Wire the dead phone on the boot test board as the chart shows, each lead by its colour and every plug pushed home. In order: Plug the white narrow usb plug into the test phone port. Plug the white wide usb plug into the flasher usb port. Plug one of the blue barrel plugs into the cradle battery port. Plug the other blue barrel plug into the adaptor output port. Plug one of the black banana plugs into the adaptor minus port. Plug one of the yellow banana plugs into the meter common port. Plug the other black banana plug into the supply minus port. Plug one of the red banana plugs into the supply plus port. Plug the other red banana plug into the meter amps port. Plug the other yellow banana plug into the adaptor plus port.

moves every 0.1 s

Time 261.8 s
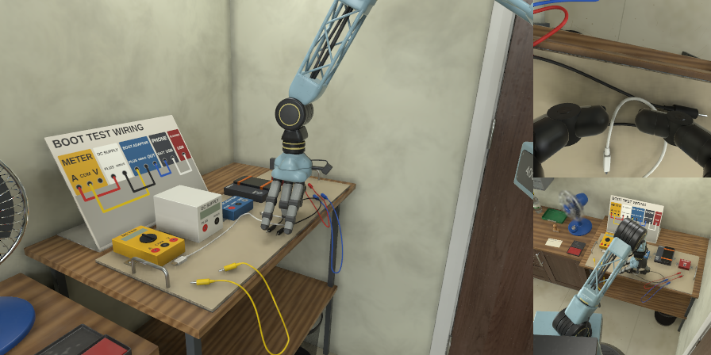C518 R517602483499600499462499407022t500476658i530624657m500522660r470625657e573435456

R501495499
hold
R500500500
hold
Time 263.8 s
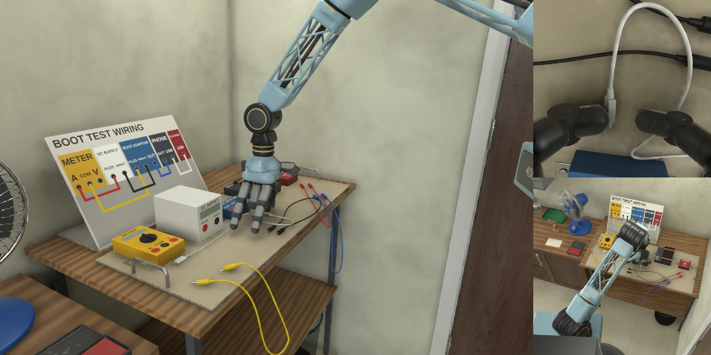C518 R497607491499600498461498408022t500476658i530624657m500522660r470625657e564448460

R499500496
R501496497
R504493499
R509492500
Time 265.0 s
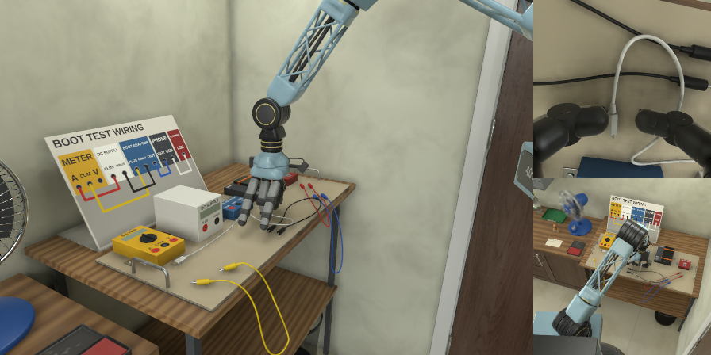C518 R503604490499600498461498408022t500476658i530624657m500522660r470625657e568443459

R502503503
R503504504498499501500
R503504504498499501500
R503504503498500501500
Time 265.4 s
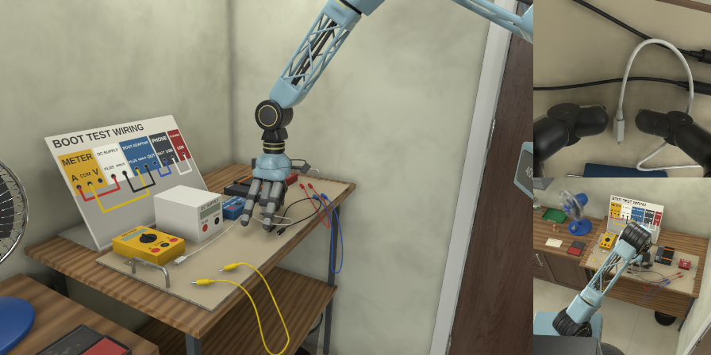C518 R504605492499600495462495408022t500476658i530624657m500522660r470625657e570445462

R500505501
R500505500
R500505500
R500506500
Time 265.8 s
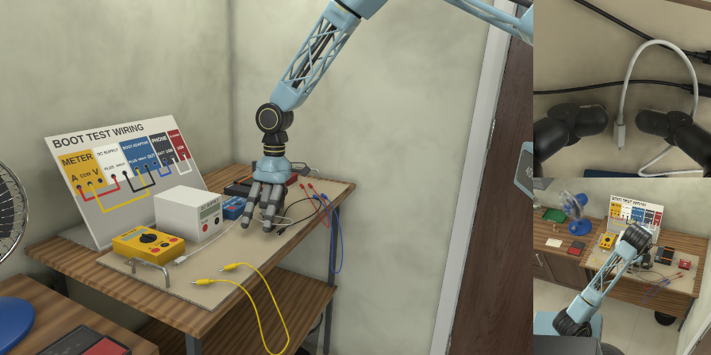C518 R504607492498600494462494408022t500476658i530624657m500522660r470625657e570447464

R500506500
R500505500
R500503500
R500499500
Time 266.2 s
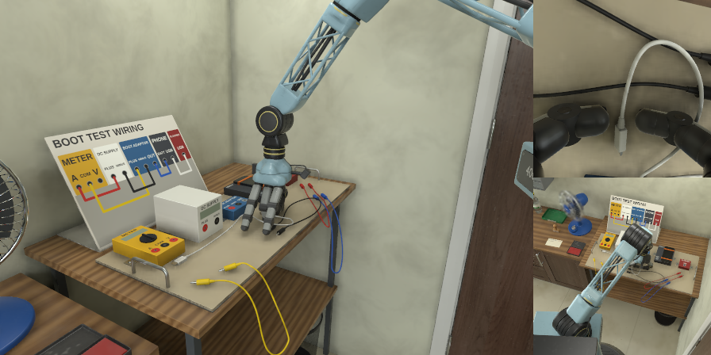C518 R504609492498600494461494408022t500477658i530624657m500522660r470625657e570449464

R500499499
hold
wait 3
R500499500
R500498500
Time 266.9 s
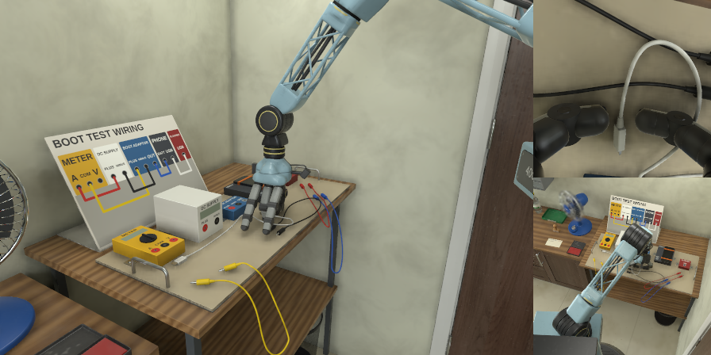C518 R504609492498600494462494408022t500476658i530624657m500522660r470625657e570448464

R500498500
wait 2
Rt500502500m500498500
Rt500505500m500495500
hold
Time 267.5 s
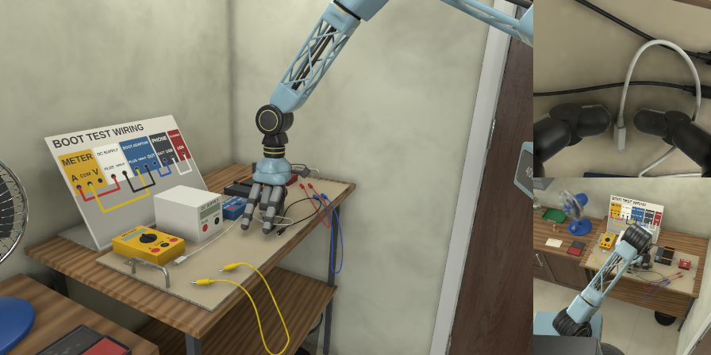C518 R504608492498600494462494408017t500479658i530624657m500519660r470625657e570448464

Rt500504500m500495500
Rt500504500m500495500
Rm500495500
Rt500504500m500495500
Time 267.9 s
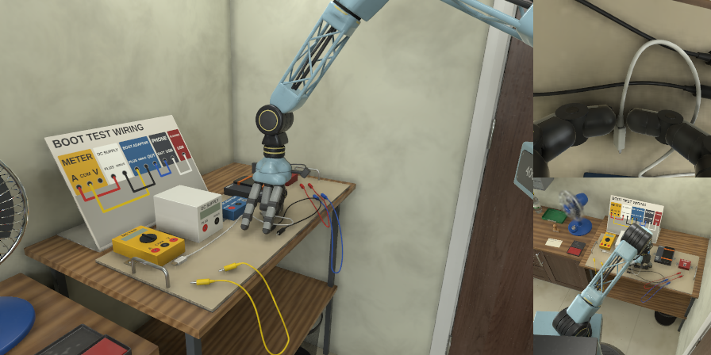C518 R504608492498600494462494408007t500483658i530624657m500513660r470625657e570448464

Rt500504500m500495500
Rt500504500m500495500
Rt500505500m500495500
Rt500505499
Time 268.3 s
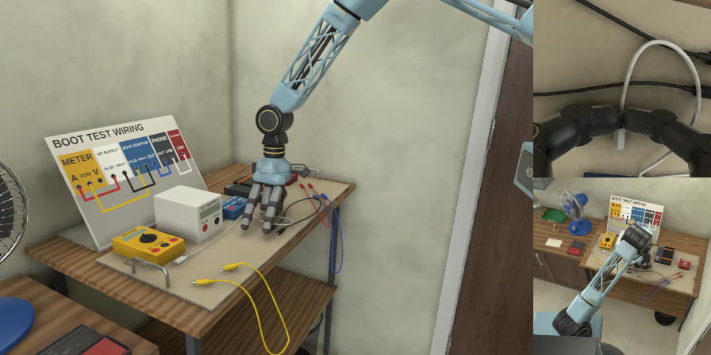C518 R504608492498600494462494408000t500487659i530624657m500509661r470625657e570448464

Rt500502498m500496498
Rt500503497i500497503m500493496r500496503
R500500500i500496504r500494505
R500499500t500504498i500494505r500494505
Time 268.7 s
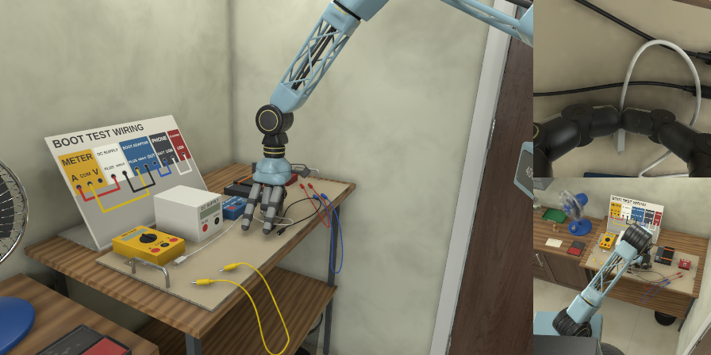C518 R504608492498600494462494408000t500487658i530622659m500508660r470621660e570448464

R500496500i500494505m500493496r500495504
R500493500m500492496r500495504
R500489500t500505497i500495504m500491495r500495504
R500485500
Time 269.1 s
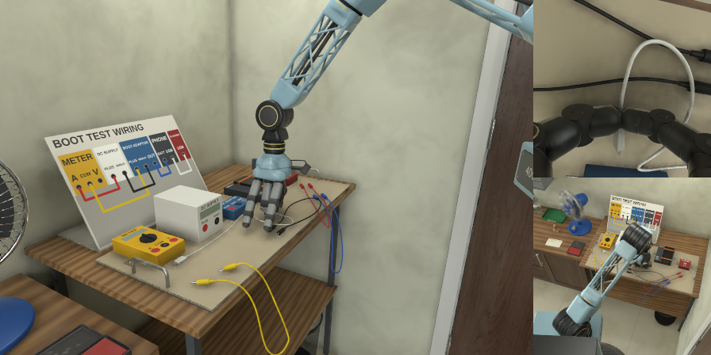C518 R504605492498600494462494408000t500487658i530616664m500508660r470615665e571446463

R500481500t500506496i500496502m500490494r500496503
R501480500
R501487500t500507496i500497502m500489493r500497502
Ri500497502m500488493r500497502
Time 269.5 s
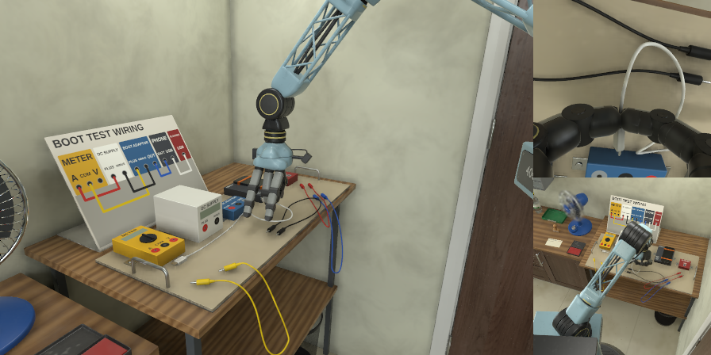C518 R504598492498600494462494408000t500487658i530612667m500508660r470611667e574441462

Rt500508495i500496503m500487492r500497502
Rm500486492r500497502
Rt500509494i500497502m500486491r500497502
R498495498
R495484496500499500500t500510494i500497502m500484490r500497502
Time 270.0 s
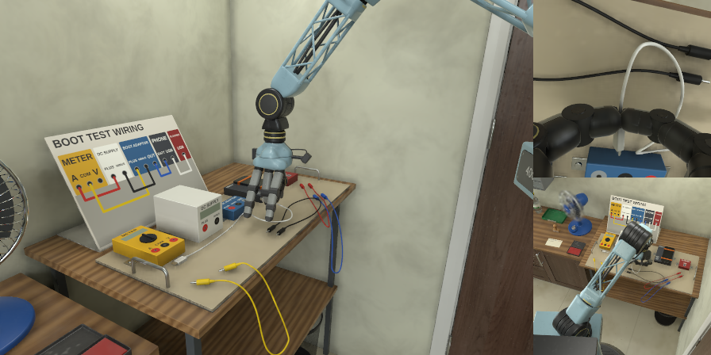C518 R504597492498600494462494408000t500487658i530608670m500507661r470608670e574441461

R491473493500497500500
R486466489500496500500t500511493i500497502m500483489r500497501
R478466486500494500500i500497502m500482488r500498501
R470470483500492500500t500512493i500497502r500497501
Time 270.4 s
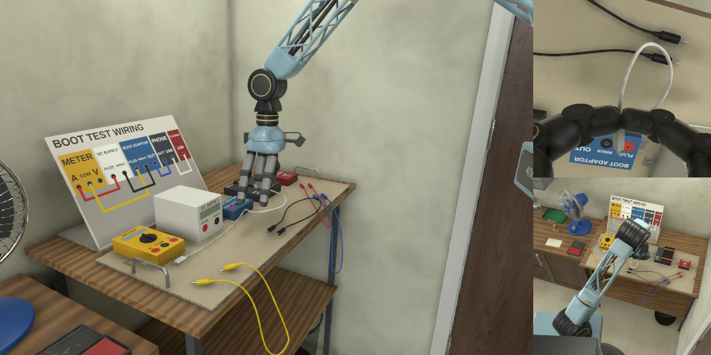C518 R498584487498600494468494406000t500487658i530605672m500507661r470604671e574434456

R463476481500492499500t500512492i500497501m500481487r500497502
R458482481500491499500
R455487482500491500500t500513492i500498501m500480486r500497502
R454493485500492500500t500513491i500497501m500479485r500496502
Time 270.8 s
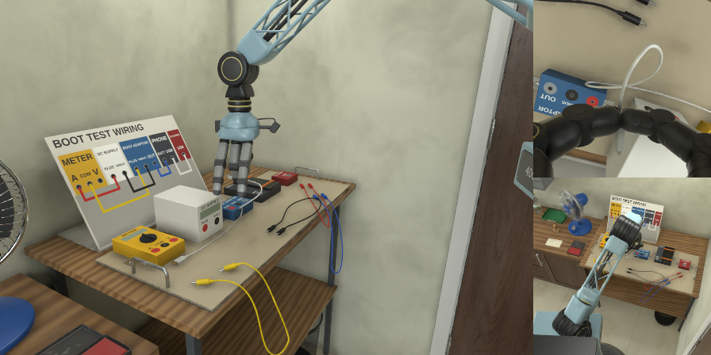C518 R480575479499600494481494402000t500487658i530601673m500507661r470602673e567435452

R456498487500492500500
R460502489500493500500t500515491i500496502m500477484r500497501
R466504491500494501500t500515490m500477483r500497501
R472507493500495501500i500497502r500497501
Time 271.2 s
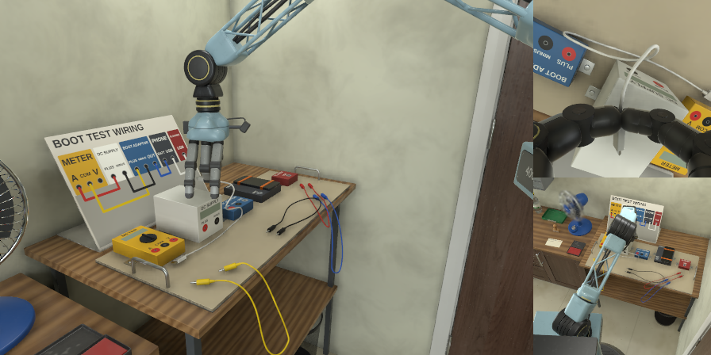C518 R462576474500600494491494401000t500488658i530598675m500508661r470597675e556444450

R477510495500497501500
R482510496501498500500
R489507498501498500500
R495503499
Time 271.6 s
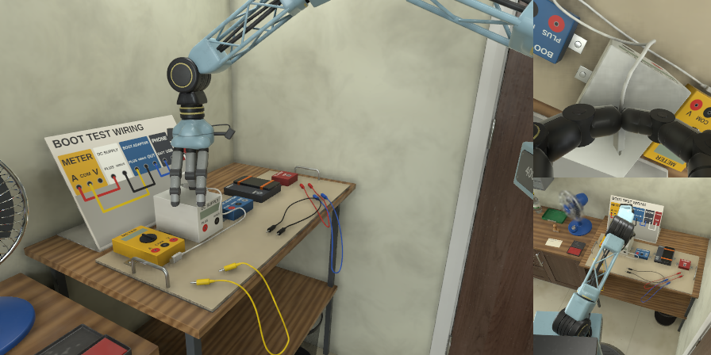C518 R454580472501600494495494400000t500488658i530595676m500508661r470596676e550451448

R500501500500500501500
hold
hold
R500503500502500501500
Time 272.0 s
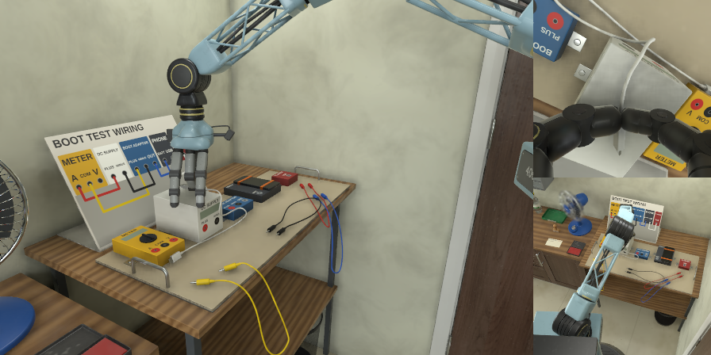C518 R454580472500600494496494400000t500488658i530595676m500508661r470596676e550451449

R500507500504500501500
R500508499
R500508499
R500506500
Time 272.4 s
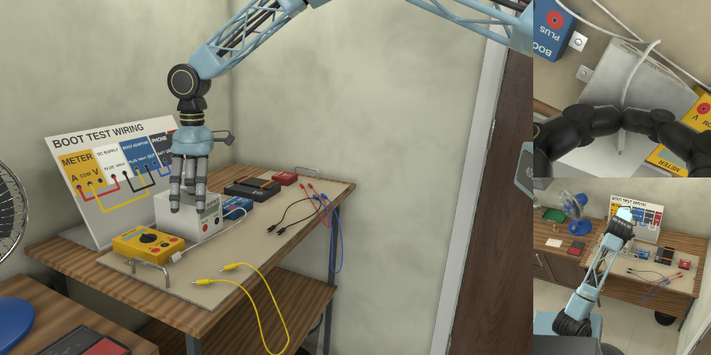C518 R454583472499600498495498400000t500488658i530595676m500508661r470596676e549451447

R500503500
hold
R500502500
hold
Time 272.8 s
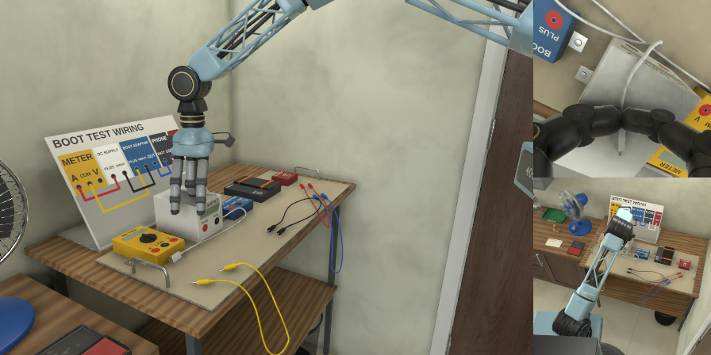C518 R454584473499600498495498400000t500488658i530595676m500508661r470596676e549452447

hold
R500500500
hold
hold
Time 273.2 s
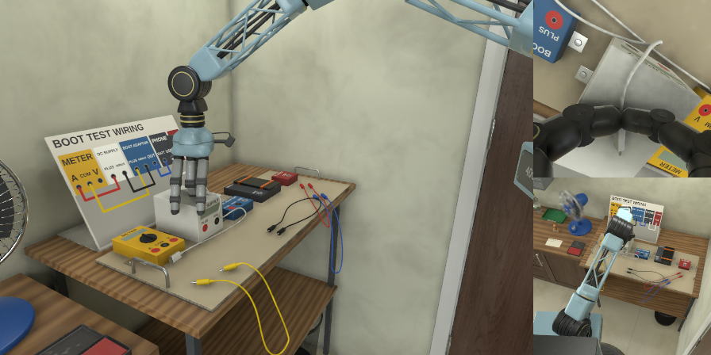C518 R454584473499600498495498400000t500488658i530595676m500508661r470596676e549452447

hold
Rt500515490i500499500m500476483r500499501
R500501500t500511492i500505497m500482487r500505498
Rt500500497i500517491m500497495r500518490
Rt500490500i500522487m500511499r500524485
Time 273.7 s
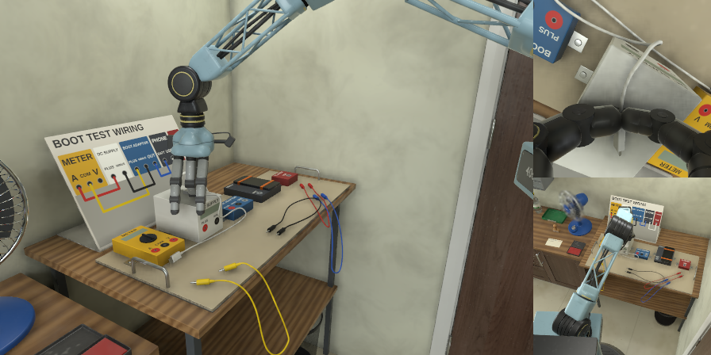C518 R454584473499600498495498400000t500488658i530601673m500508660r470601673e549452447

Rt500488501i500520487m500515500r500523484
Rt500487502i500514489m500516501
Rt500494500i500510492m500508501r500507494
Rm500502500
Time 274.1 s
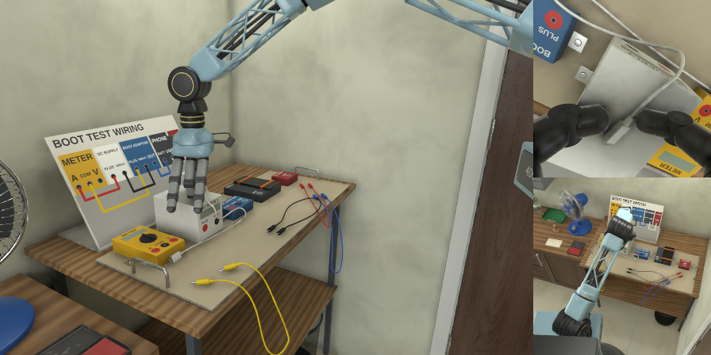C518 R454584473499600498496498400023t500476658i530622659m500523660r470623658e549452447

Rm500499500
hold
hold
hold
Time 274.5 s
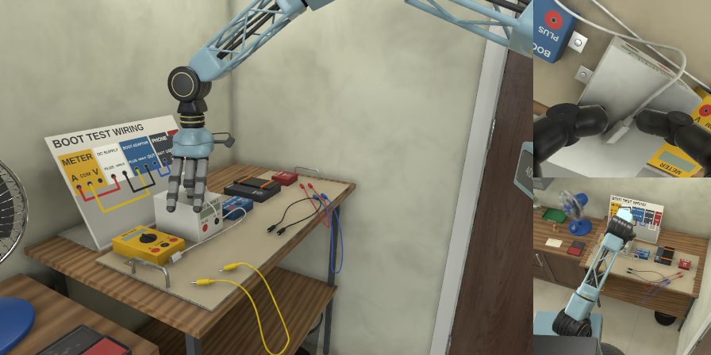C518 R454584473499600498495498400023t500476658i530625657m500522660r470625657e549452447

hold
hold
hold
hold
R500499498502508499500
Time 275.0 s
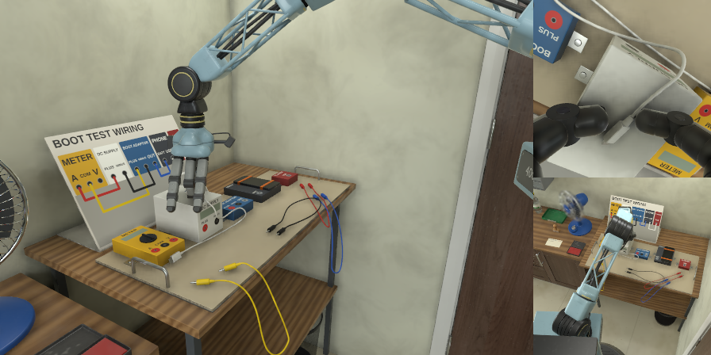C518 R454584473499600498496498400023t500476658i530625657m500522660r470625657e549452447

R499499497504516498500
R498498495505521498500
R498499496506524498500
R499499496506524498500
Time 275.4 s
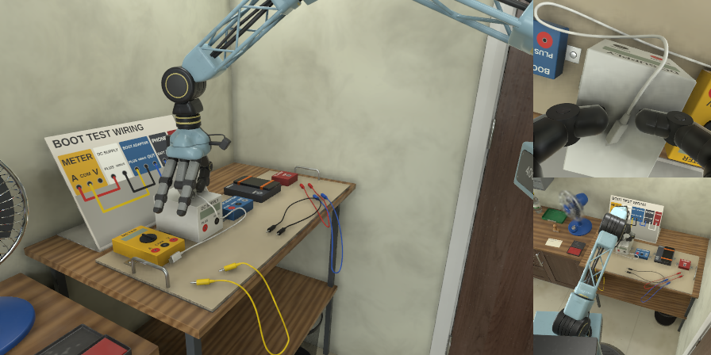C518 R454584471503600504466505406023t500476658i530625657m500522660r470625657e544450440

R498499496505521499500
R499500497504515499500
R500500499503509499500
R499500499501504499500
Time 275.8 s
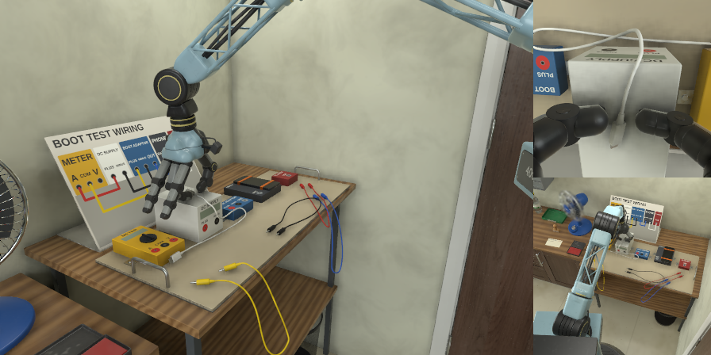C518 R453584470506599508445510417023t500476658i530625657m500522660r470625657e540449433

hold
R500500500500500500500
hold
Rt500502500m500499500
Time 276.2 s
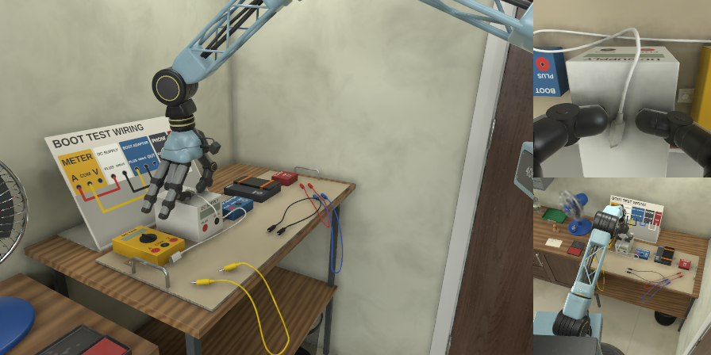C518 R453584470507599509444511418023t500476658i530625657m500522660r470625657e539449433

R501500501t500505500m500495500
hold
R501500501t500504500m500495500
R501500501t500503500m500497500
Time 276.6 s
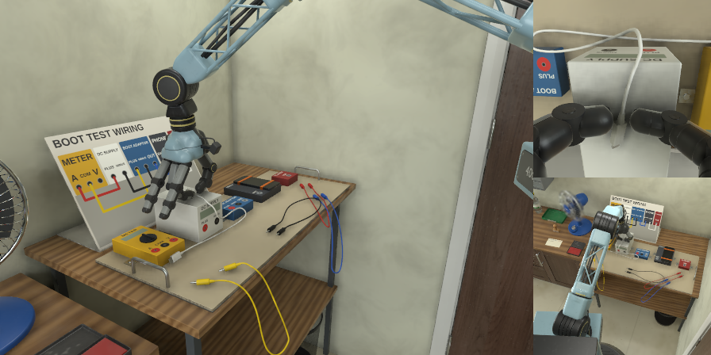C518 R454584470507599509444511418013t500480658i530625657m500517660r470625657e539449433

R501500501t500499500
R501500501t500503498i500497503m500493497r500496504
R501500501t500501500i500499500m500499500r500501500
R501500501t500502499i500499501m500497499r500499501
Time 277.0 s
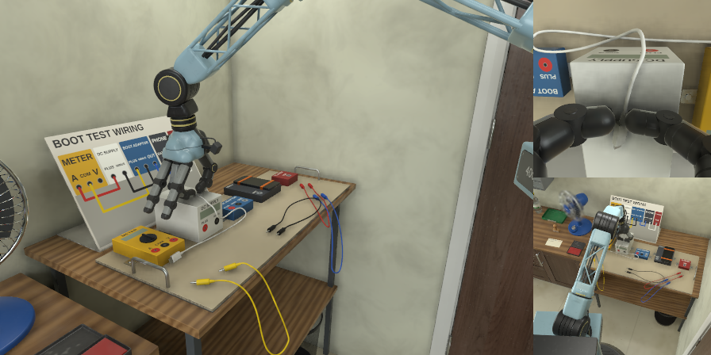C518 R454584471507599509444511418007t500482657i530623659m500513659r470624658e540449433

Rt500505498i500496503m500494497r500497503
Rt500501500i500502499m500502501r500501499
Rt500500501
Rm500505502
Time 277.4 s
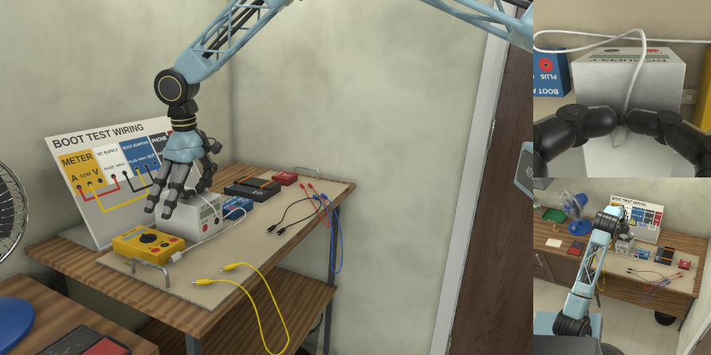C518 R454584471507599509444511418007t500483657i530624658m500514659r470624658e540449433

Rm500502501
hold
hold
R501499501
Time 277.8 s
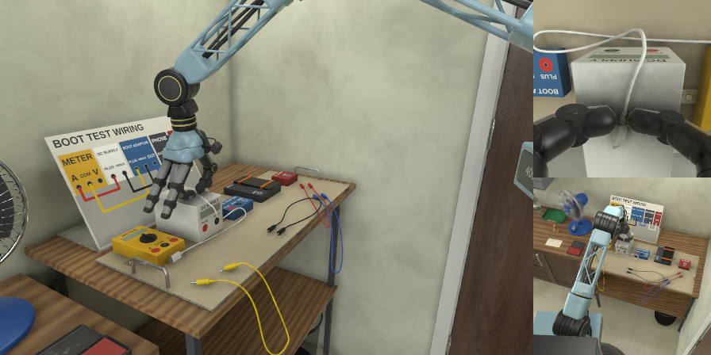C518 R454584471507599509444511418009t500483658i530624657m500515660r470625657e540449433

R501499502501500499500
R502500503502500499500
R502500503503500499500
R503499503503500498500
